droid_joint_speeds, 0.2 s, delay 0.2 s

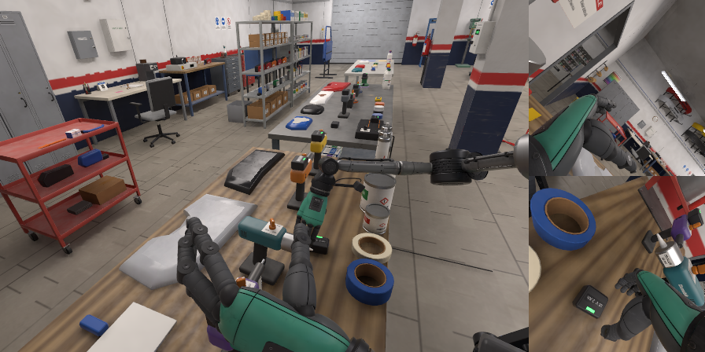R joints 44 40 -42 76 73 -76 -78, 536 -245 956, 22 -22 -95, -1 97 -23, 73, tips 15 3 124, 21 91 126, 4 91 125, -12 91 122, -27 92 108. L joints 6 22 12 129 54 -33 67, 501 219 1337, 54 -83 14, -80 -56 -22, 96, tips 15 12 123, 21 -106 124, 4 -106 125, -13 -107 122, -28 -104 102. Torso joints 399. Camera 393 415 1526, 36 -80 -48, -92 -39 -4

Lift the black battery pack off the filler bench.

[-0.05, -0.08, -0.02, -0.20, -0.02, 0.13, -0.15, 0.24, 0.000, 0.000, 0.000, 0.000, 0.000, 0.000, 0.000, 0.000, 0.000, 0.000, 0.000, 0.000, 0.000, 0.000, 0.000, 0.00, 0.00, 0.00, 0.01, 0.00, 0.00, 0.00, 0.00, 0.000, 0.000, 0.000, 0.000, 0.000, 0.000, 0.000, 0.000, 0.000, 0.000, 0.000, 0.000, 0.000, 0.000, 0.000, 0.000]
